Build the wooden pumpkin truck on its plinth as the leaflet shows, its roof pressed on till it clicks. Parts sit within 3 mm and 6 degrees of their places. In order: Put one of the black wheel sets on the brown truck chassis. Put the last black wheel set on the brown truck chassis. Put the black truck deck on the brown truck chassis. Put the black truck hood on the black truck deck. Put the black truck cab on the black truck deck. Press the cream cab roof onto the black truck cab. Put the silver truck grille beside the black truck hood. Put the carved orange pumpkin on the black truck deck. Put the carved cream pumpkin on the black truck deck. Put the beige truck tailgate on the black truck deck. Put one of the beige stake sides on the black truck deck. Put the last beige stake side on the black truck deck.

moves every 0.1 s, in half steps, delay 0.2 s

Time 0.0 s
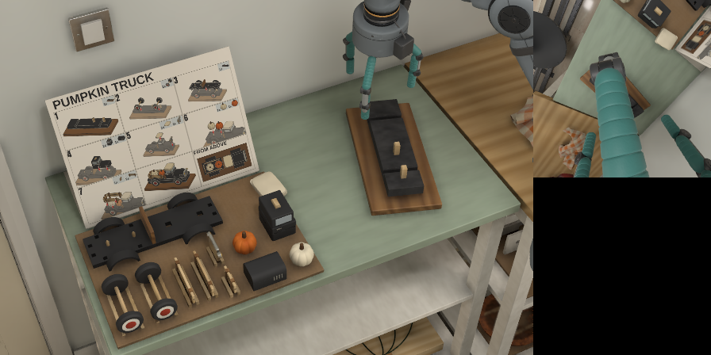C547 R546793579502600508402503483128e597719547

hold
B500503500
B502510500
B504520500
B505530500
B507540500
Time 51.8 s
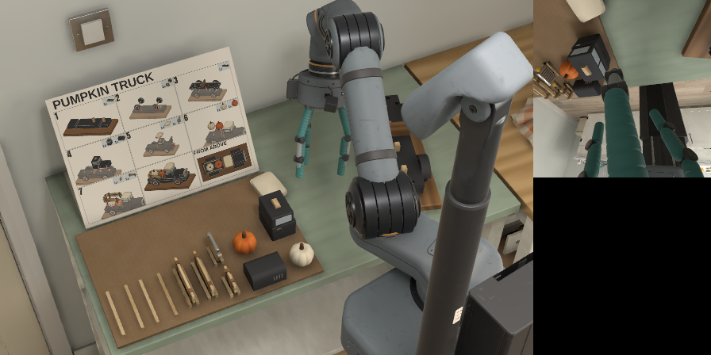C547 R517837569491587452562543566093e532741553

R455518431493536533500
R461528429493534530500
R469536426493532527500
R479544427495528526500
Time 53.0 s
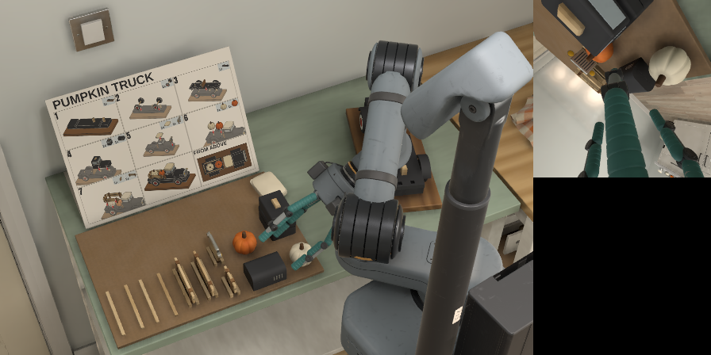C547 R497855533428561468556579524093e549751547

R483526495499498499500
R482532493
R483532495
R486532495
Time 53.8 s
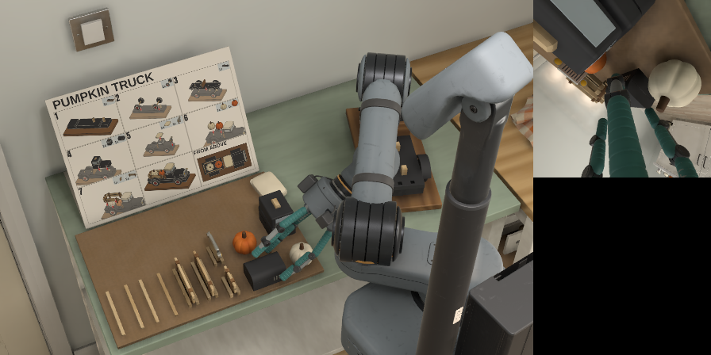C547 R493864531428561467556579524077e544760549

hold
R500502500500500500471
R499504499
hold
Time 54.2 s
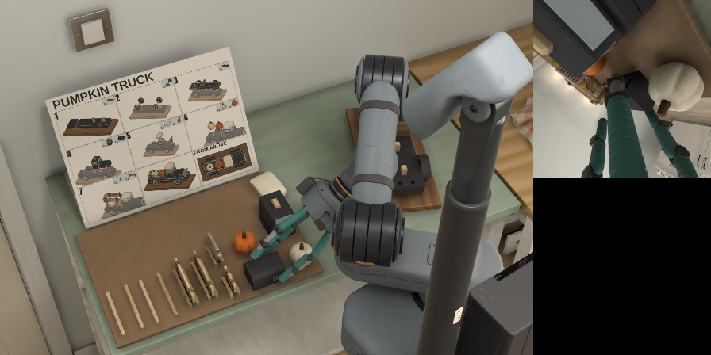C547 R492865530428562467557579525077e544761549

R499502501
hold
R500498500
R500482500
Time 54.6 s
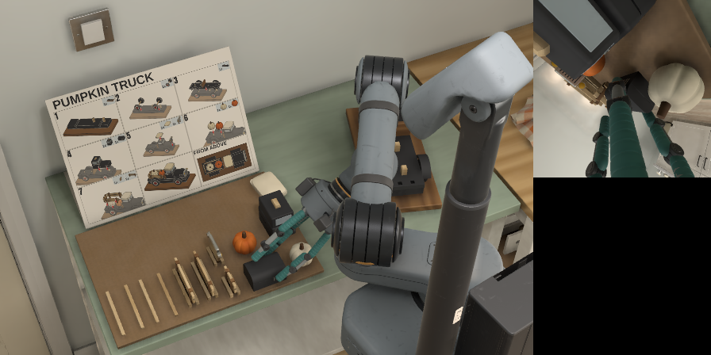C547 R492866530429562467557579525064e544761549

R500462503500502500500
R505442518500508500500
R509430537500516500500
R516424555499524501500
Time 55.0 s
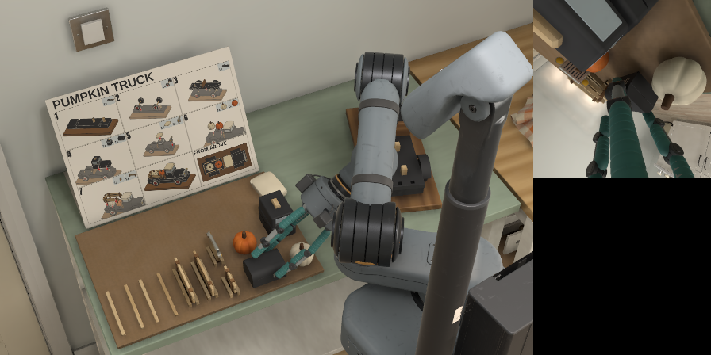C547 R492863531429562467557578525063e544757548

R521422568500530503500
R530430579500538503500
R540442588500544503500
R548458594500546503500
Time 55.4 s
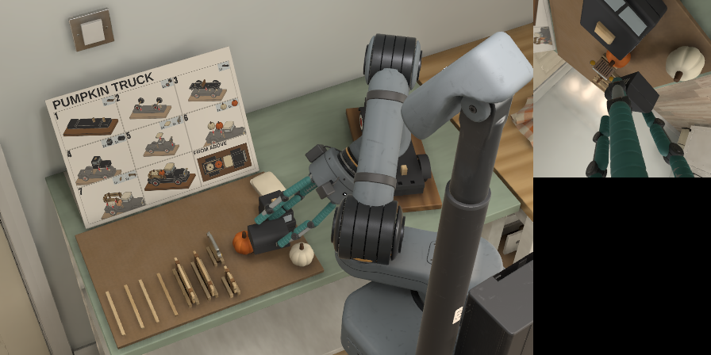C547 R495846542424563481561578515063e547742541

R555470598501550501500
R558478598500552500500e526488476
R564484595500552500500
R569488589501552501500
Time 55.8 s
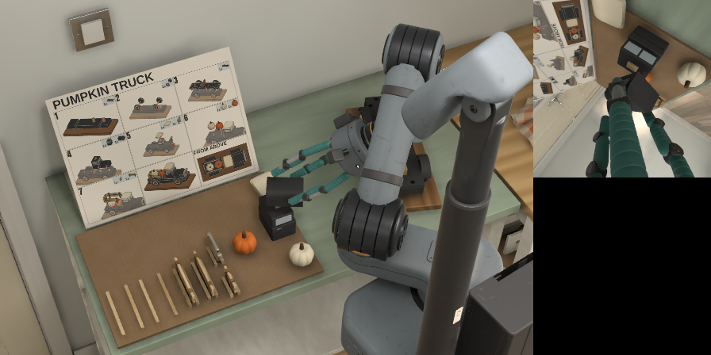C547 R505836562422562507562579493063e555735536

R575490584503554500500
R582492574501556499500
R586496561501554499500
R590502545501554499500
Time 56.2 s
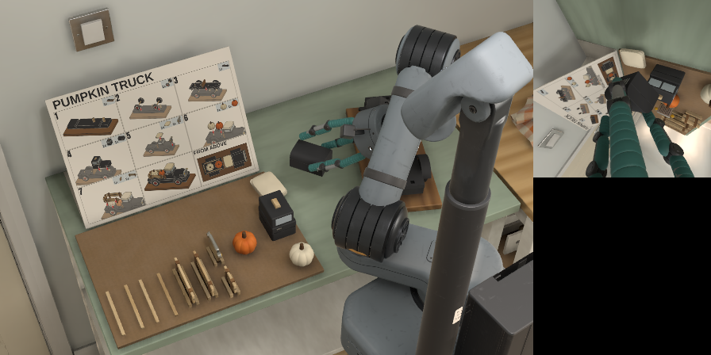C547 R517834579428561533555579473063e560734533

R594506532500554500500
R592508520500552500500
R586512508500548497500
R581514497500546497500
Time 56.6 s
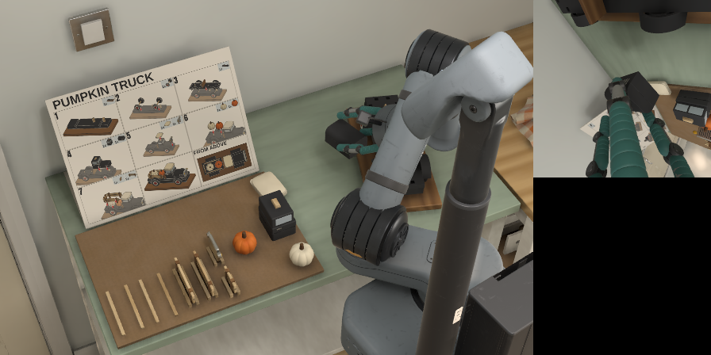C547 R539833592450561561538579452063e563733528

R576518487499546499500
R573522482500544500500
R568524482500540500500
R545532488499528499500
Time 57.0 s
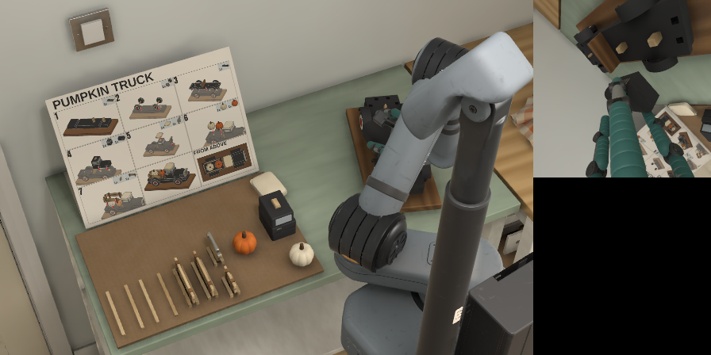C547 R556836592474561575520579442063e565734523

R521538493499514499500
R506528497
R501510499499502499500
hold
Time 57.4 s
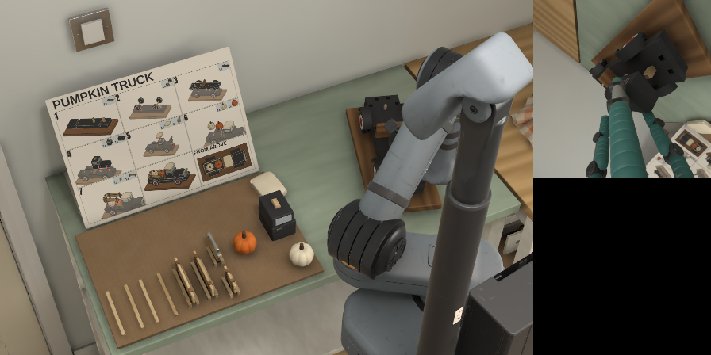C547 R566843589490561578507579439063e568739523

hold
hold
hold
hold
